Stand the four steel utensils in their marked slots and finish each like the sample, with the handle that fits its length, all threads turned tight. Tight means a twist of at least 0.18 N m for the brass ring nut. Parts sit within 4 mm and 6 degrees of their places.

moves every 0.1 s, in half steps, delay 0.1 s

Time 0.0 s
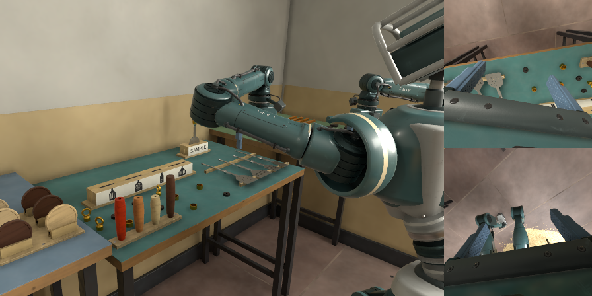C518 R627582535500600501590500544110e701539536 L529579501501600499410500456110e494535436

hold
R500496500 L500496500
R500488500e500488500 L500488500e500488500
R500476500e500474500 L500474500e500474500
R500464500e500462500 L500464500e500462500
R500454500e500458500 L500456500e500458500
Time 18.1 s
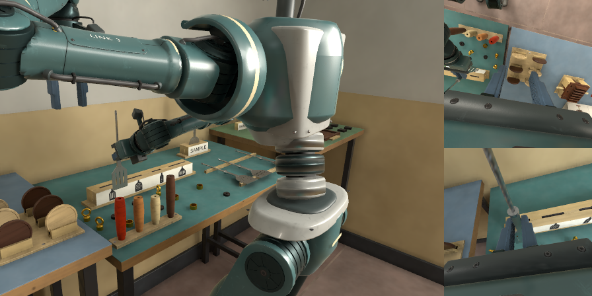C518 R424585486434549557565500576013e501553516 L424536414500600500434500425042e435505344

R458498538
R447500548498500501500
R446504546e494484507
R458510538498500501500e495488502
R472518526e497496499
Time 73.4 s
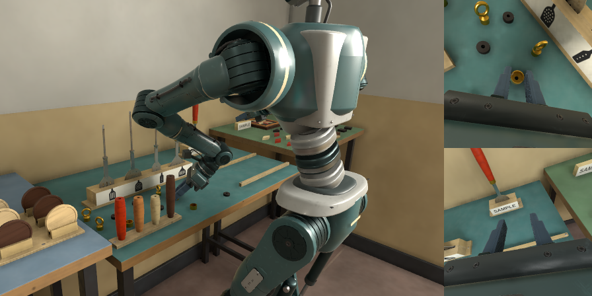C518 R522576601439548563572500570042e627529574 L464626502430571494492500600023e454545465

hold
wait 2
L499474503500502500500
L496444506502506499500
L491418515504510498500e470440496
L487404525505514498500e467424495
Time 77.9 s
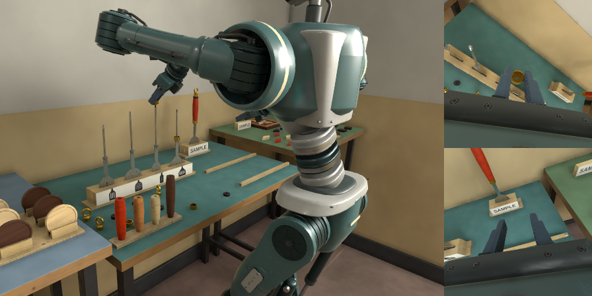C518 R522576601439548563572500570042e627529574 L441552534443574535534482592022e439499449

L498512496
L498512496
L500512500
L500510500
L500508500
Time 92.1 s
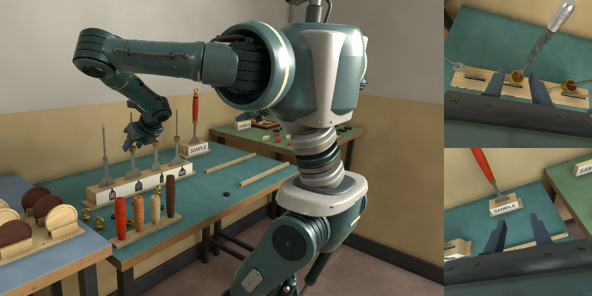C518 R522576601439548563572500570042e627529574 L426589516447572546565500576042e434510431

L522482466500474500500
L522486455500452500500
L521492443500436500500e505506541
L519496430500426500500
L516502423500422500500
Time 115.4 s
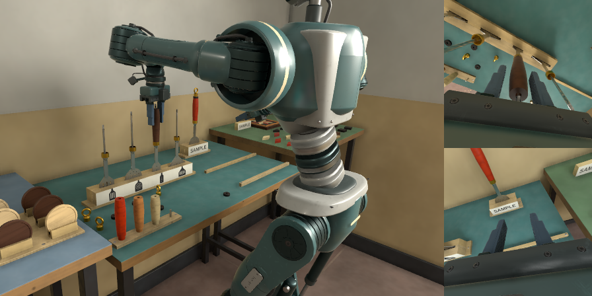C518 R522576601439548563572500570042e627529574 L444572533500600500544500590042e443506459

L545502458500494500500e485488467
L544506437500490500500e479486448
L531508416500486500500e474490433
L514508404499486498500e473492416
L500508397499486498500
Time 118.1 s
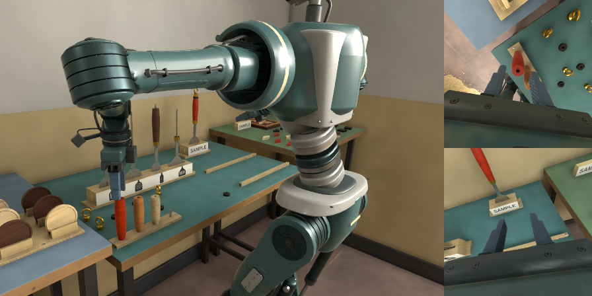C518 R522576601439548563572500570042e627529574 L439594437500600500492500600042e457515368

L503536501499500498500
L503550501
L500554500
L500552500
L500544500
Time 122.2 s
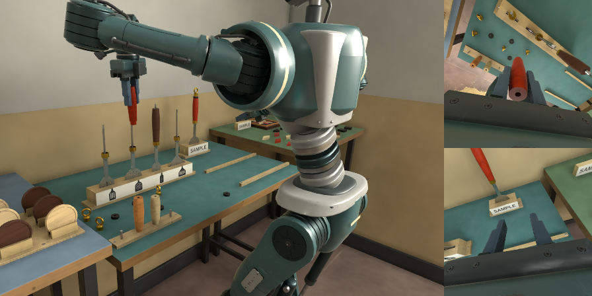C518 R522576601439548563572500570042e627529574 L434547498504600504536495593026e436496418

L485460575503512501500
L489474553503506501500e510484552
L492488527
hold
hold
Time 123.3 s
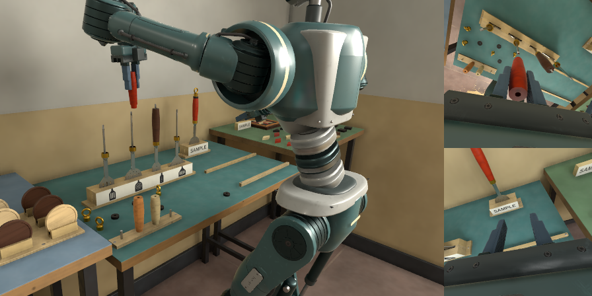C518 R522576601439548563572500570042e627529574 L430539513505600505543494590026e438492436

L493506503
L493506503
L493508503
L495510502
L498510501
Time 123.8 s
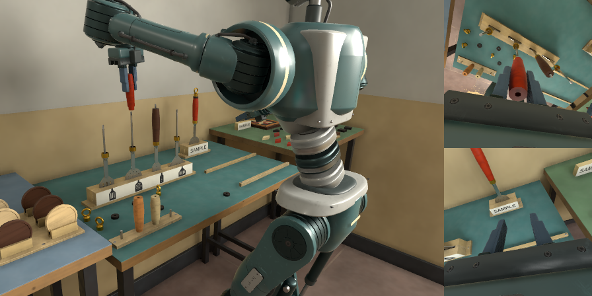C518 R522576601439548563572500570042e627529574 L427541514505600505543494590026e438494438

L500510500
L499512498
L497512497
L497510499
L497510499
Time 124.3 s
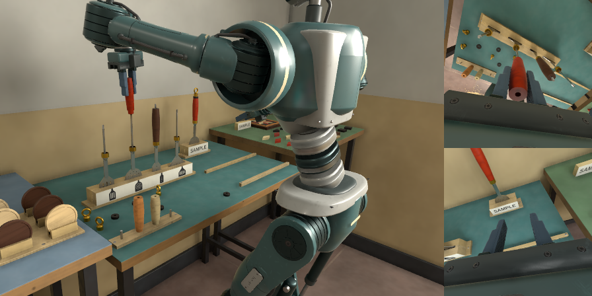C518 R522576601439548563572500570042e627529574 L427544514505600505543493590026e437495437

L500510500
L500510500
L500508500
hold
hold
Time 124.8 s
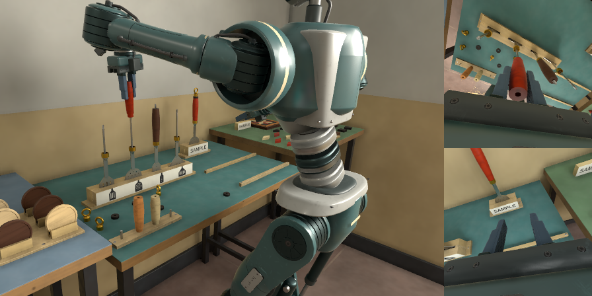C518 R522576601439548563572500570042e627529574 L427547514505600505543494590026e437496437

L500504500
L501520502495502504500
L504538505492502506500
L504554505494500505500e501512517
L501564502495500504500e500516509
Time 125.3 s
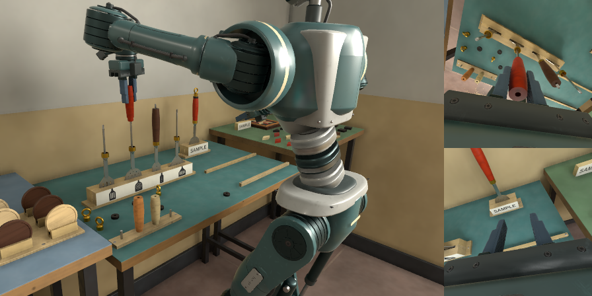C518 R522576601439548563572500570042e627529574 L427551514503600502544497590026e437498439

L500568500e497524508
L500566500
L500554500
L500540500
L500522500
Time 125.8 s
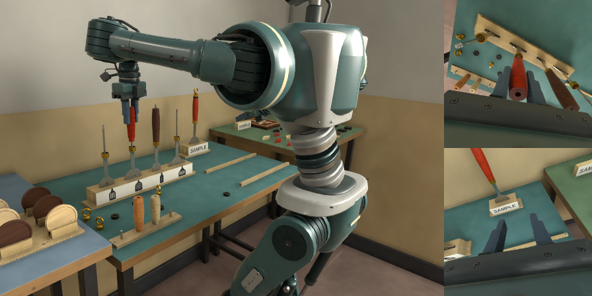C518 R522576601439548563572500570042e627529574 L427568514501600500544500590027e436504441

hold
hold
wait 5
L501500502
L502502504500498500500
L504506505
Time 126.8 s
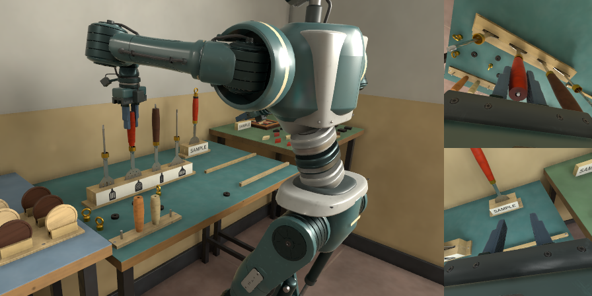C518 R522576601439548563572500570042e627529574 L427571514501600500544500590026e436505441

L503510503
L503512501
L500510500
L500510500
L499510498
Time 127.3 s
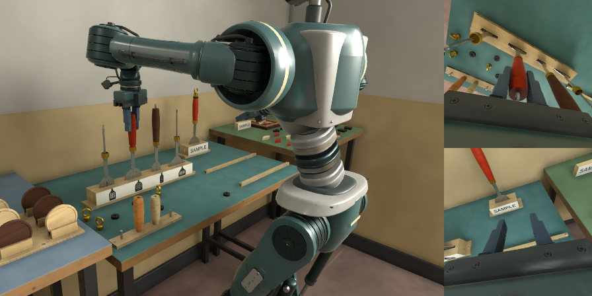C518 R522576601439548563572500570042e627529574 L428574515501600500543500590026e436507442

L499510498
hold
hold
L500502500500500500516
hold
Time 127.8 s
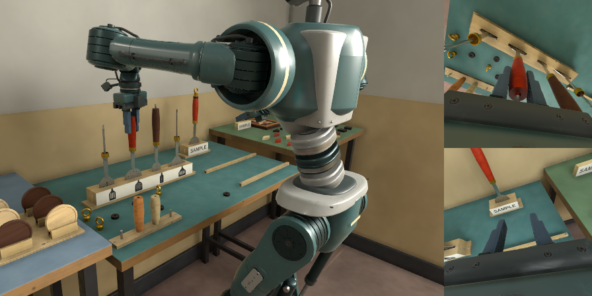C518 R522576601439548563572500570042e627529574 L428575515501600500543500590026e436507442

hold
hold
L506500495
L528500485
L547500468500494500500e494486468
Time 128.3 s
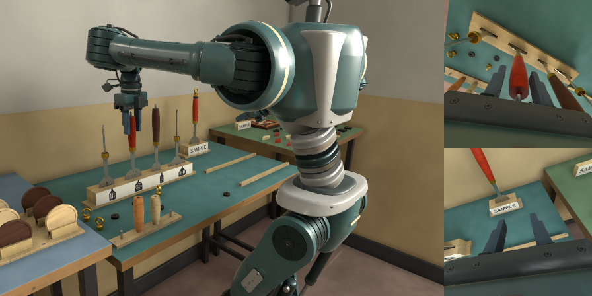C518 R522576601439548563572500570042e627529574 L429575514501600500543500590042e436508441

L555504443500488500500
L551508418500482500500
L540512403499478498500
L529514397499478498500
L522516396500478500500e506502399
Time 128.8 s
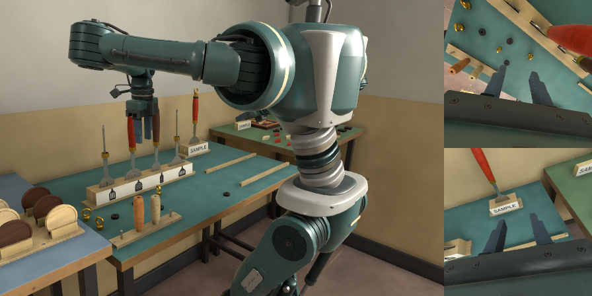C518 R522576601439548563572500570042e627529574 L442577494501600500529500596042e434506424

L519518395500478500500
L515520395499478498500
L513526396499480498500
L511532397499480498500
L509540402498478501500
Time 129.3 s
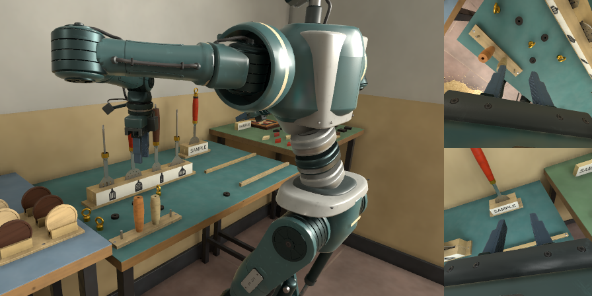C518 R522576601439548563572500570042e627529574 L447583466501600501510499600042e439509396

L507550412498478501500
L507558427499482498500
L505554456500488500500
L501540482500494500500
L500520496
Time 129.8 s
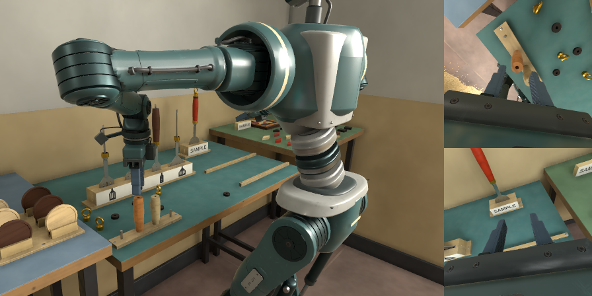C518 R522576601439548563572500570042e627529574 L449597447501600501493500600042e449515377

L500506500
hold
hold
L498518501498498501500
L498540501e485500520
L500552500
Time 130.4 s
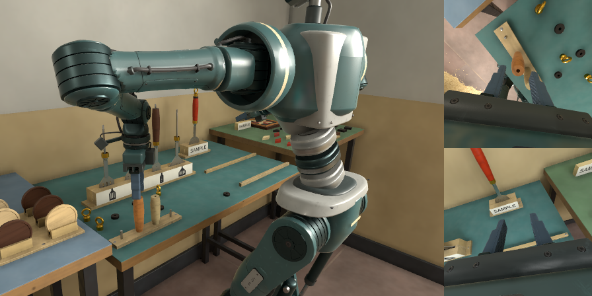C518 R522576601439548563572500570042e627529574 L449600447501600500492500600042e448516378

L500552500
L500550500
L500540500
L500522500
hold
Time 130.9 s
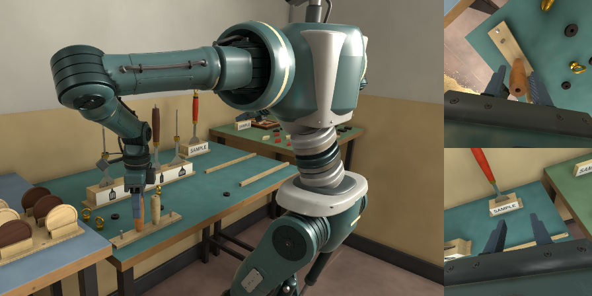C518 R522576601439549563572500570042e627529574 L449613447501600499492501600042e445518384

L500500500
hold
L500500500500500500460
L500500500500500500460
L500500500500500500460
hold
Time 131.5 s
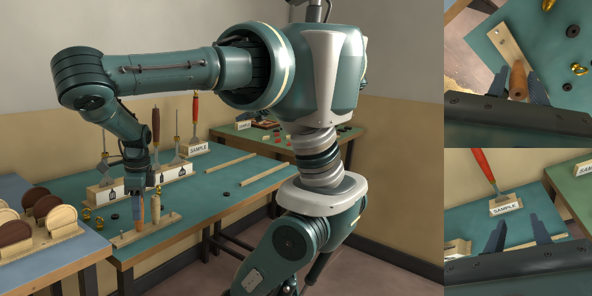C518 R522576601439548563572500570042e627529574 L449614447501600500492500600031e445518385

hold
hold
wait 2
L500474500
L499444503
L496422511
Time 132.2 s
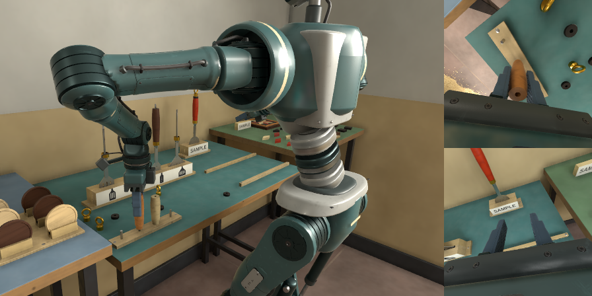C518 R522576601439548563572500570042e627529574 L449610447501600500492500600026e445518384

L493414525500502500500
L495414548500508500500
L496420570500512500500e473474552
L500430583500514500500e463468573
L503438591502514499500
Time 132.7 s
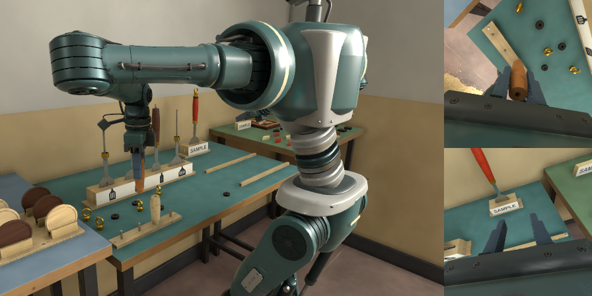C518 R522576601439548563572500570042e627529574 L447588460500600500499500600026e444512386

L508442593502514499500
L514446595502514499500
L517450597502514499500
L520452598504514498500
L521452598504516498500e496470594
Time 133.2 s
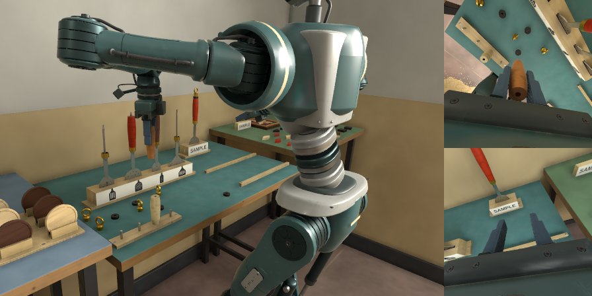C518 R522576601439548563572500570042e627529574 L450573486501600501512499599026e435505410

L523452597502516499500
L525454596503514501500
L525456596503514501500
L523456597504514498500
L524454599504514498500e526482589
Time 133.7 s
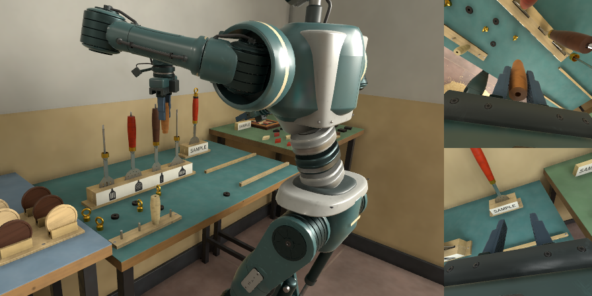C518 R522576601439548563572500570042e627529574 L456560512502600503526497596026e436498436

L522456600502514499500e535478589
L520456598502514499500e541482587
L518462599502514499500e547494591
L514466596503514501500e552498587
L510478581503512501500e549500570
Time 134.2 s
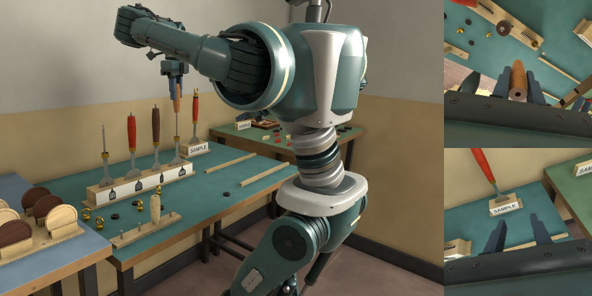C518 R522576601439548563572500570042e627529574 L462548539504600504539495592026e446494461

L506486558502508499500e540500550
L500494530502504499500
hold
hold
hold
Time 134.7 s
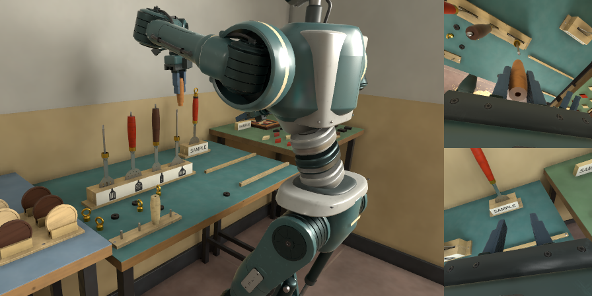C518 R522576601439548563572500570042e627529574 L462546550505600505544494590026e454495473

hold
L496502502
L493502503
L491504504
L491504504
L492504506
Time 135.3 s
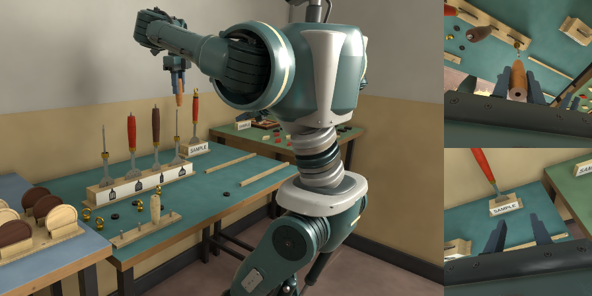C518 R522576601439548563572500570042e627529574 L461546551505600505544494590026e455495473

L494504505
L493506503
L495508502
L496510502
L498510501
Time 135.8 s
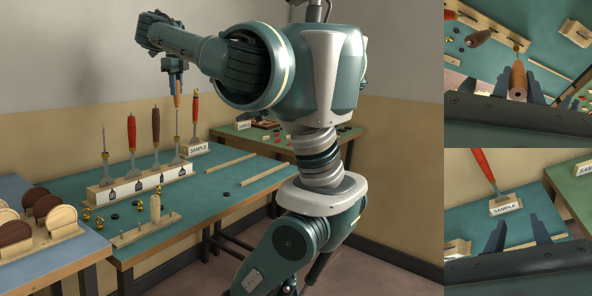C518 R522576601439548563572500570042e627529574 L459548552505600505544494590026e455496474

L498510501
L498510501
L497510499
L498510496
L498510496
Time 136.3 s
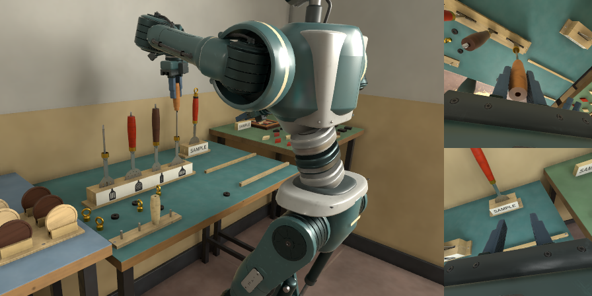C518 R522576601439548563572500570042e627529574 L459551552505600505544494590026e455498474

L499512498
L500512500
L500512500
hold
L500502500
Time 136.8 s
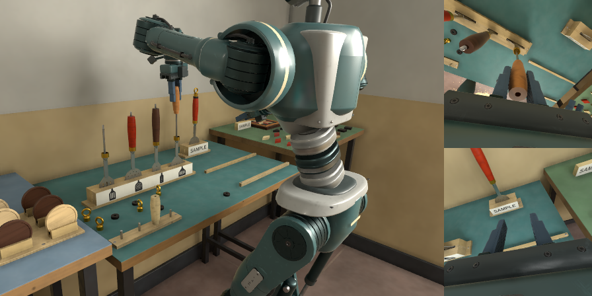C518 R522576601439548563572500570042e627529574 L459554551505600505544494590026e454500474

hold
hold
L503524501496500506500
L503550503491500510500
L503568503e511526519
L501572502497500503500e504530509
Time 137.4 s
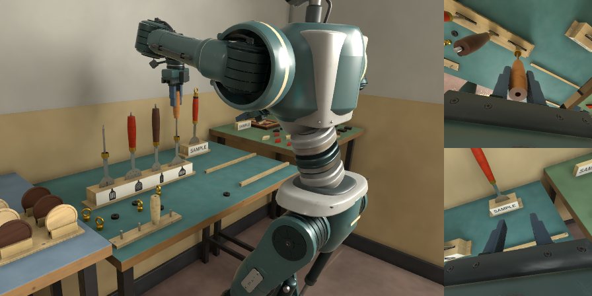C518 R522576601439548563572500570042e627529574 L459559552501600501544498590026e455502476

L500566500e502528504
L500552500
L500528500
hold
L500500500
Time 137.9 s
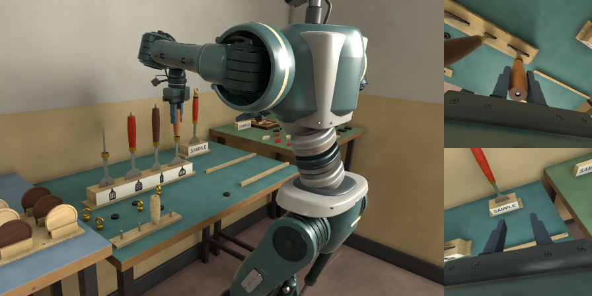C518 R522576601439548563572500570042e627529574 L459575552500600500544500590026e456508478

hold
hold
L502502504
L504506505499500498500
L504510505
L503510501
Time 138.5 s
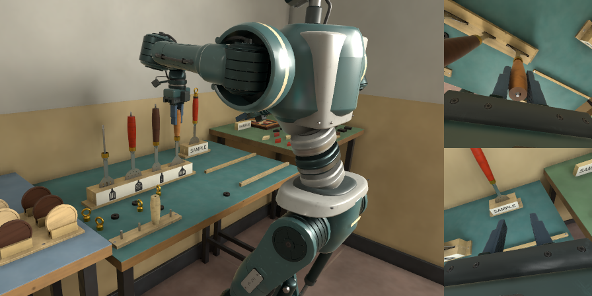C518 R522576601439548563572500570042e627529574 L460575552500600500544500590026e457509478

L500510500
L497510499
L499510498
L499510498
hold
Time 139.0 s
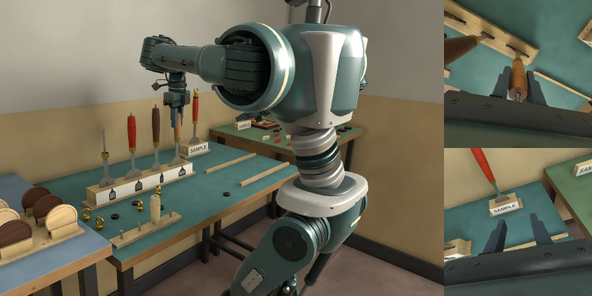C518 R522576601439548563572500570042e627529574 L460578552500600500544500590026e457511479

hold
L500502500
hold
hold
L500504500
hold
hold
L500500500
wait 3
L500500500500500500516
hold
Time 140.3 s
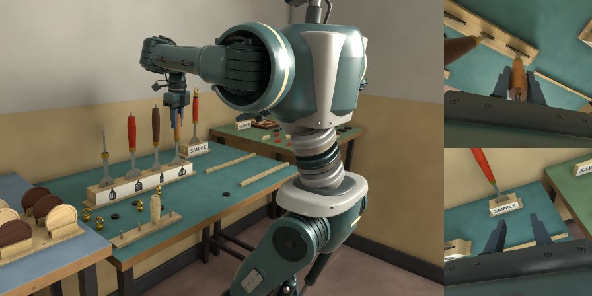C518 R522576601439548563572500570042e627529574 L460579552500600500544500590026e457511479

hold
hold
L505500498
L525502487
L542504471
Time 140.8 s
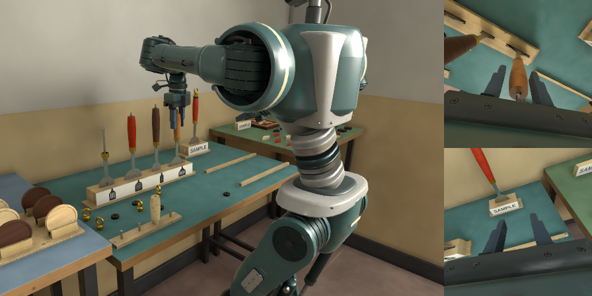C518 R522576601439548563572500570042e627529574 L461579552500600500544500590042e457511478

L546502445500504500500
L539498419500506500500e454474442
L521498399500508500500
L504500391499508498500
L490500389499508498500
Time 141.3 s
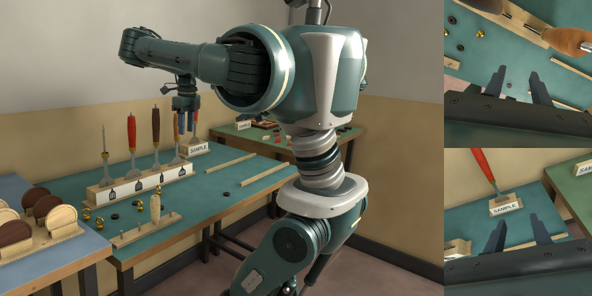C518 R522576601439548563572500570042e627530574 L470579532500600500548500588042e447507466

L482504390499508498500
L477506390497508499500e463492403
L473508390497510499500e471492399
L470512393500510500500e480496395
L470518393500508500500
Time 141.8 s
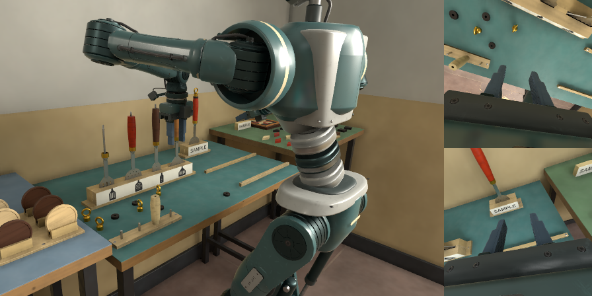C518 R522576601439548563572500570042e627529574 L465580502501600500555499583042e436504439

L471520395497508499500
L473524396498508501500
L478532396498508501500
L483540398498510501500
L488550405497510499500e523520409
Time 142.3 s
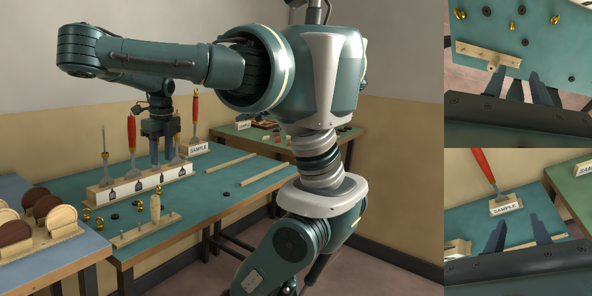C518 R522576601439548563572500570042e627529574 L458587474500600501561499579042e436508408

L495556415499508498500
L499554444
L500546471
L499526492
hold
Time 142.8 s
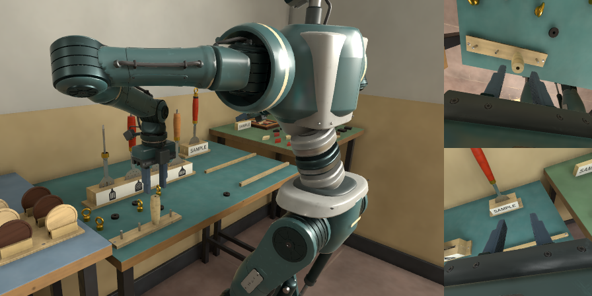C518 R522576601439548563572500570042e627529574 L458600458501600500565499576042e441514391

hold
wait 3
L501498502
hold
hold
L500502500
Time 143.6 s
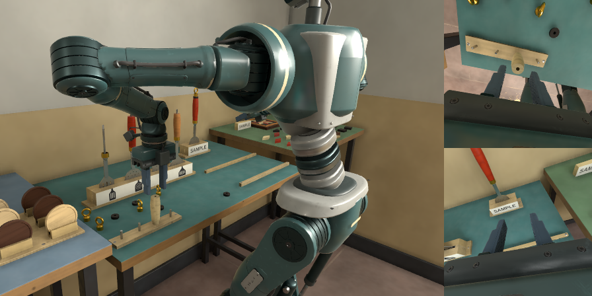C518 R522576601439548563572500570042e627529574 L458600458501600500565499576042e441514392

L500520500
L500540500
L500552500499502503500e494526516
L500554500e496532515
L500550500500500500500e495522518
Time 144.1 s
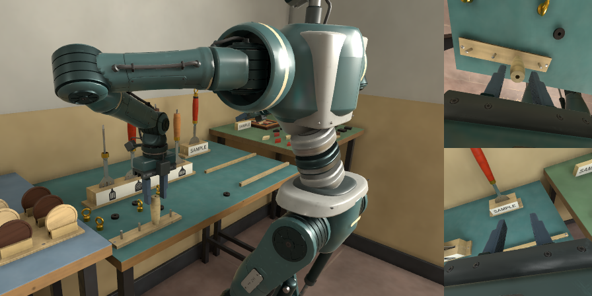C518 R522576601439548563572500570042e627529574 L458609458500600499566500575042e440517394

L500540500e497518517
L500522500e498508505
L500508500
hold
hold
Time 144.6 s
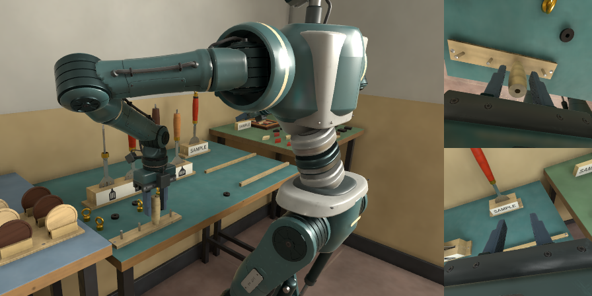C518 R522576601439548563572500570042e627529574 L458616458500600500566500576042e439521397

L500498500500500500460
L500498500500500500460
L500500500500500500460
L500500500500500500466
L500500500
hold
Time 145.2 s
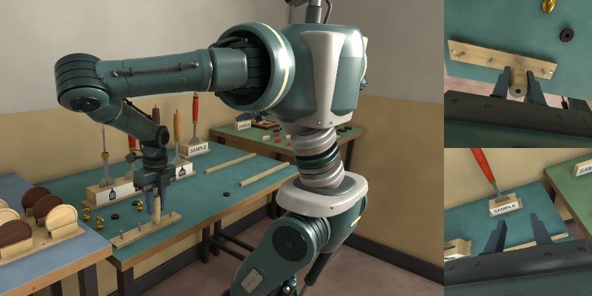C518 R522576601439548563572500570042e627529574 L458616458500600500566500576027e439521397

hold
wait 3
L500476500
L498450501
L494432505
L488422512
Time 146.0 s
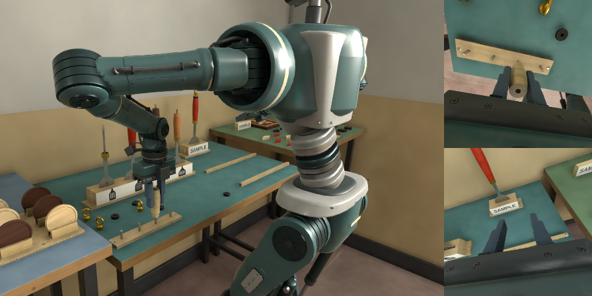C518 R522576601439548563572500570042e627529574 L458609458500600500566500576026e440519395

L473416523502500499500
L458416534
L448420541501500497500
L443424545501500497500
L440428548e490468526
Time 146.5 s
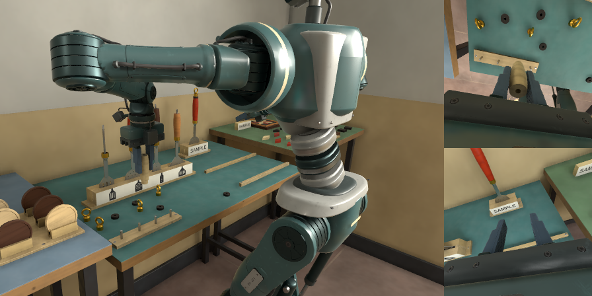C518 R522576601439548563572500570042e627529574 L447587466502600501566498575026e440512393

L440432548502498499500e489468535
L439432549
L437432550504500498500
L438434552
L438436552502500499500
